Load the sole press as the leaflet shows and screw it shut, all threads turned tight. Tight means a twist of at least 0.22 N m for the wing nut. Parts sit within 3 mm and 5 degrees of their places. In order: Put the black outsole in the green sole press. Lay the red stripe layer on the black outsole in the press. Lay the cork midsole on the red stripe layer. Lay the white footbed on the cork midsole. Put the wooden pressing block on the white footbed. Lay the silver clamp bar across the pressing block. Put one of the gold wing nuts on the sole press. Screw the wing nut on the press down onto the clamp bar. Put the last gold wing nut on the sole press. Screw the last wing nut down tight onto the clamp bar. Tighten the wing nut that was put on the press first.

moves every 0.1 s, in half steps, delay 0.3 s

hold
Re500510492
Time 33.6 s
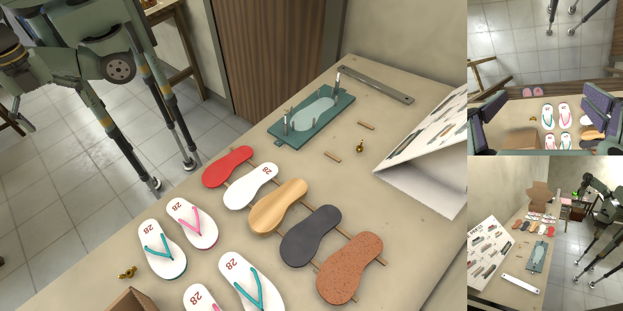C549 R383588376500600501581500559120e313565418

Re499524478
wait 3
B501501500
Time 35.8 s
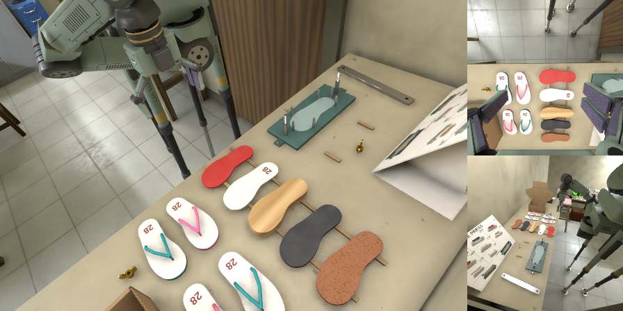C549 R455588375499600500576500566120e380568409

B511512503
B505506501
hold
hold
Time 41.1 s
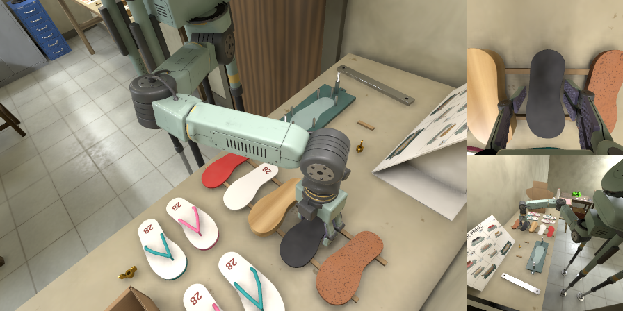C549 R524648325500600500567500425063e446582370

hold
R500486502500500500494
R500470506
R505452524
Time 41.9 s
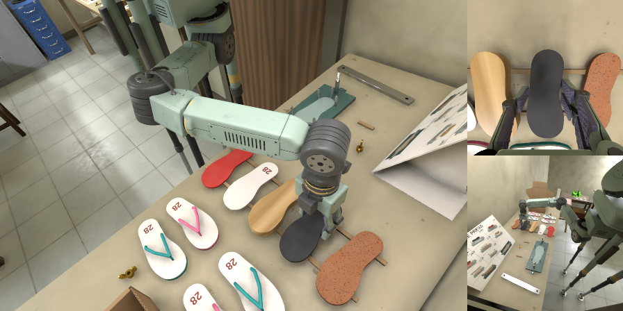C549 R525643327500600500567500425058e445579370

R521476608e492490506
R523476609e500506498
R521476608
R521474610
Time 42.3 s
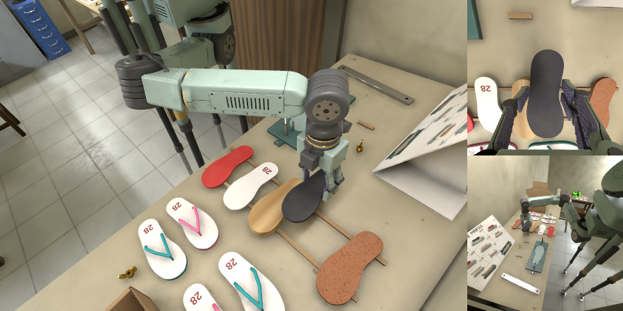C549 R528634347500600499567500425058e442571374

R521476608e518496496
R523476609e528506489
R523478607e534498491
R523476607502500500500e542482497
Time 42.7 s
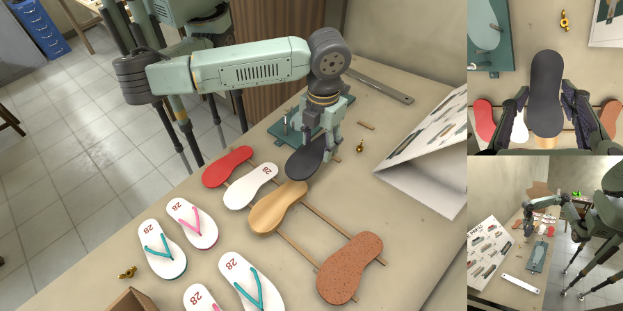C549 R533628370500600499567500425058e442569374

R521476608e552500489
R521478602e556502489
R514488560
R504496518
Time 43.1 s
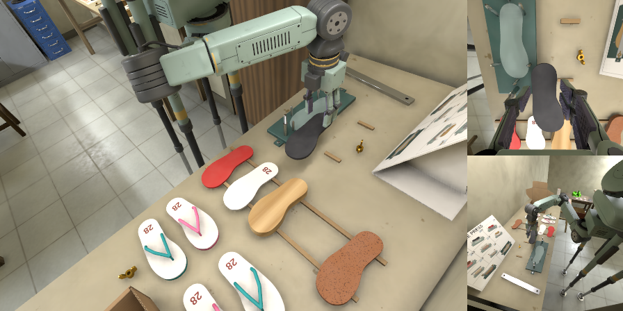C549 R537623394500600499567500425053e450568373

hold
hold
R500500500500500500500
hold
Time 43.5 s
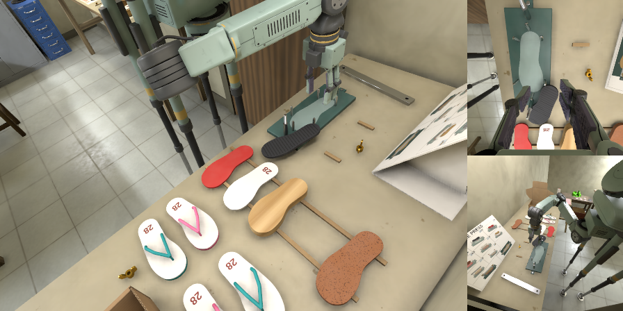C549 R540620408500600499567500425053e458567372

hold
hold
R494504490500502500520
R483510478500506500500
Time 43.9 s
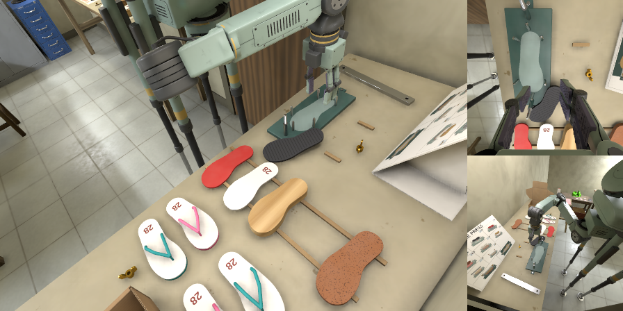C549 R540620408500600500567500425053e458567372

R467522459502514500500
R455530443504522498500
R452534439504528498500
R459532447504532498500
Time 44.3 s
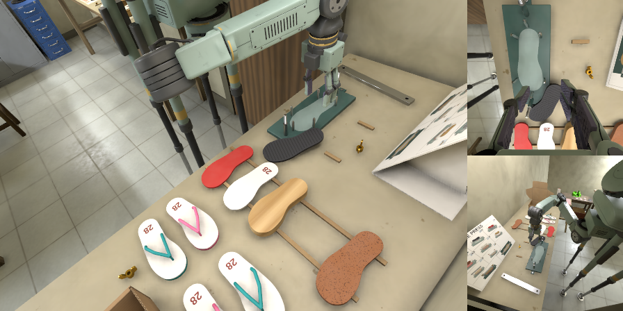C549 R538621405500600499565500424059e455568372

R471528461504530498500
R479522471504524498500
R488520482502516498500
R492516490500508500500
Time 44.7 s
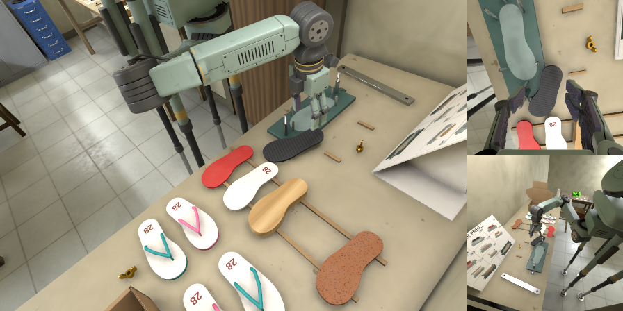C549 R529628393501600503549502413073e440575373

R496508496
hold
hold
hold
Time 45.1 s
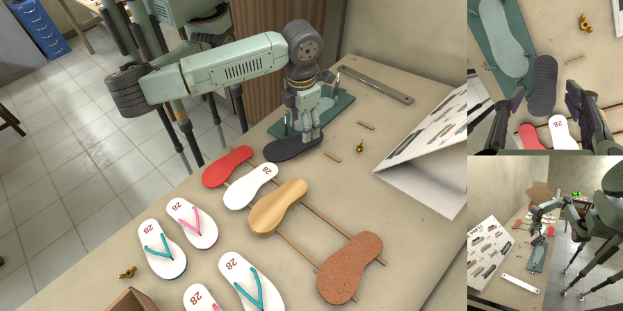C549 R526632389503600504537503407073e434578375

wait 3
R500510500502500496500
R498520498504500494500
R498526498508502490500
R500530498512502488500
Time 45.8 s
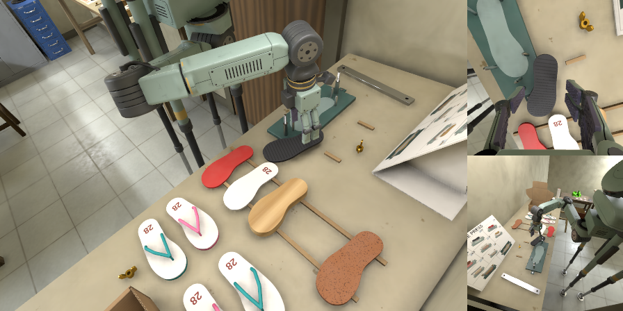C549 R526633389503600504537503407073e434577375

R500536500508500490500
R502542502504500494500
R504536504
R502526504
